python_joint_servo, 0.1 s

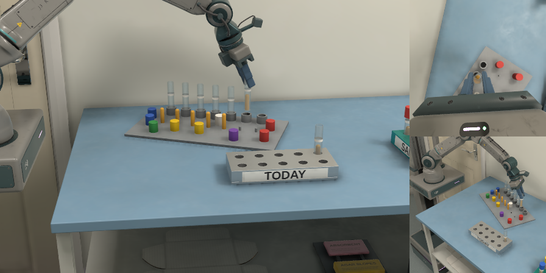R joints -31 48 -24 72 29 40 -18, 745 209 980, 39 12 -91, 29 -96 -1, 19. Torso joints 532. Base. Camera 500 -1449 1492, 7 92 -38, 100 -8 -1
arm.servo_j([-0.534, 0.844, -0.428, 1.263, 0.499, 0.705, -0.308])
arm.gripper.move(0.019)
torso.move(0.532)
base.move(0.000, 0.000, 0.000)

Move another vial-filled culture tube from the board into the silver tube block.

arm.servo_j([-0.455, 0.832, -0.434, 1.253, 0.501, 0.735, -0.317])
arm.gripper.move(0.017)
